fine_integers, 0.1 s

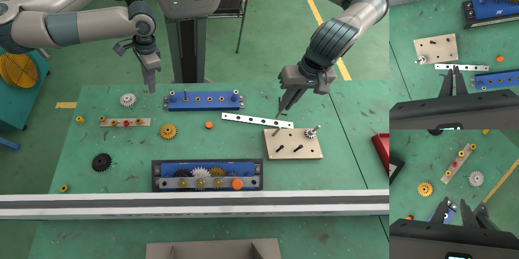R 427 -222 151, 6 -14 -99, -94 -35 0, 37. L 634 236 190, 1 1 -100, -16 -99 -1, 9. Base. Camera 933 -125 736, -44 7 -90, 18 98 -1
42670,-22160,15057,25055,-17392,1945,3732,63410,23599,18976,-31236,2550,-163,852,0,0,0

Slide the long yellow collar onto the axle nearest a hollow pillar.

42949,-28883,14286,25169,-17467,1706,3732,59750,18554,18064,-31292,2556,-61,0,-1,14,0
